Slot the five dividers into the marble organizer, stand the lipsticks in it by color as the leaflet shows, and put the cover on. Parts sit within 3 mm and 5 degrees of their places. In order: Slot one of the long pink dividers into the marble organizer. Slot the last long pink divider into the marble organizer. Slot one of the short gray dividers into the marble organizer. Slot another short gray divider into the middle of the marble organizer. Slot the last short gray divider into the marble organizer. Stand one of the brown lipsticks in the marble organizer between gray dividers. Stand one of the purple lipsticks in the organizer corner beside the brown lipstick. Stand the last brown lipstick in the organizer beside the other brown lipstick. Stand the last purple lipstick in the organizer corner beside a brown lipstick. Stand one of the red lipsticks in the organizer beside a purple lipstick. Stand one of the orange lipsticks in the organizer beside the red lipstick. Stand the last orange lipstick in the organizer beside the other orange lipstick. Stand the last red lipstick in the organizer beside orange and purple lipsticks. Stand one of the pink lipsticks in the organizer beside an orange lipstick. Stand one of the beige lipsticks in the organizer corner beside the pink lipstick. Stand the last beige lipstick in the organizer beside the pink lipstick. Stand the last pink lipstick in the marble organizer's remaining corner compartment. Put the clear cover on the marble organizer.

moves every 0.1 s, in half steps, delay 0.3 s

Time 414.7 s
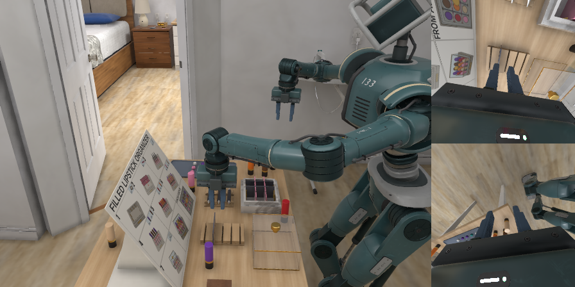C526 R568645591500600500592500461042e619609647 L498662468500600500600500493019e556595421

R445512397500578500500e391476438
R441520396498572499500e402490427
R442530398497558501500
R454540416499540502500
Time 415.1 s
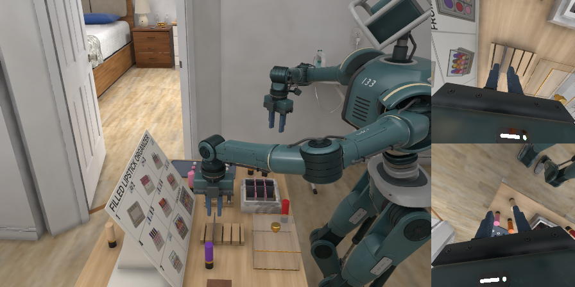C526 R558647574500600500561500421042e595610637 L497665466500600500600500494019e556597421

R475548451499520502500
R491542481497506501500
R498522495
R500506500
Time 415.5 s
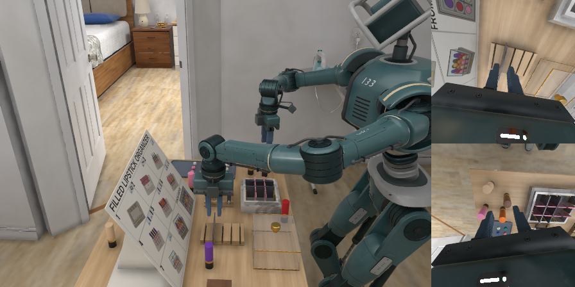C526 R546655551500600501521501402042e576611620 L497665466499600500600501494019e556596421

hold
hold
hold
L499512497
L498526495
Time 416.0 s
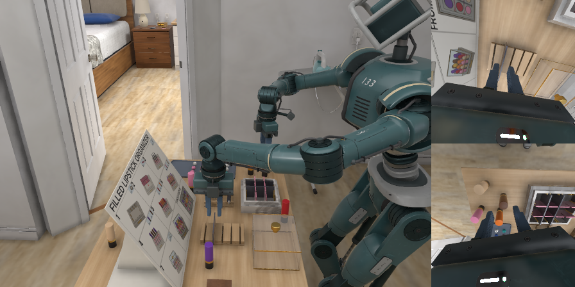C526 R545659550500600500520500402042e576614618 L497665466499600500600501494019e556596421

L499540493
L499544493499500502495
L500538496
L500526500
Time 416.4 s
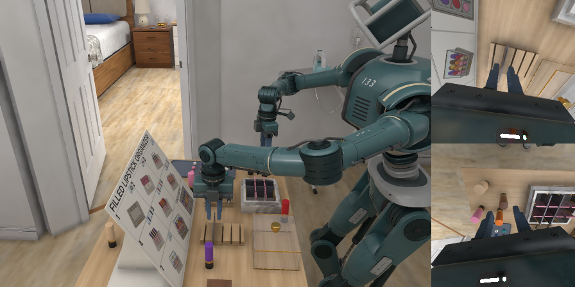C526 R545659550500600500520500402042e576614618 L496669466499600500600501494019e556598421

L500514500
hold
hold
L500500500500500500486
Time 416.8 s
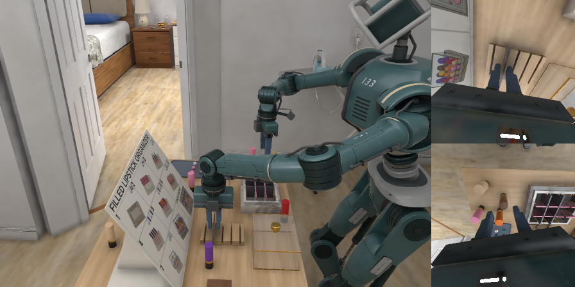C526 R545659550500600500520500402042e576614618 L496676465499600500600501494014e556601422

hold
hold
hold
hold
